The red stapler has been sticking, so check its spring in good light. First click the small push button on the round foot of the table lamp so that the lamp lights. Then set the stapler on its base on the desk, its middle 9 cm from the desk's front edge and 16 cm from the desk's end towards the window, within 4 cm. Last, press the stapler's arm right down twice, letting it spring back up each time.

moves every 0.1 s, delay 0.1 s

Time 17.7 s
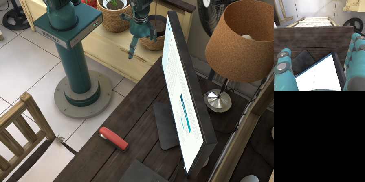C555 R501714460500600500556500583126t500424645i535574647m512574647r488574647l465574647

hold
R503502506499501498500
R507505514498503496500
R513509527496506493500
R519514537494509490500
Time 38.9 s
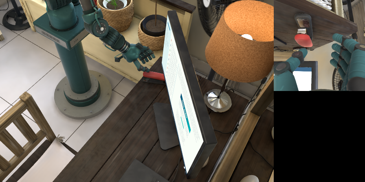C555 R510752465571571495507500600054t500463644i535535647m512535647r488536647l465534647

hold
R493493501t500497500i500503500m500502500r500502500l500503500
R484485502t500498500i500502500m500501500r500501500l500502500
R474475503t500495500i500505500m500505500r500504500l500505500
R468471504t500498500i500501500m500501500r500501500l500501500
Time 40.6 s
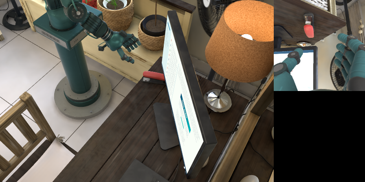C555 R492735468571571495507500600074t500453644i535545647m512545647r488545647l465546646

hold
hold
hold
hold
hold
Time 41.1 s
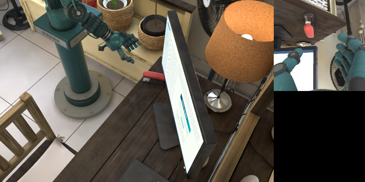C555 R492735468571571495507500600074t500453644i535545647m512545647r488545647l465546646

done
